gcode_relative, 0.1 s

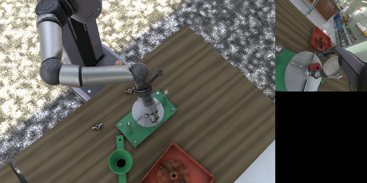R 597 -163 134, 0 0 -100, 89 -45 0, 54, tips 14 4 104, 20 71 105, 5 72 105, -8 34 55. Base. Camera 771 -437 1139, -25 28 -93, 75 67 0

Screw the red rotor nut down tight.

G91 G1 X3.2 Y3.5 Z0.1 A0.1 B0.1 C1.2 S42.1
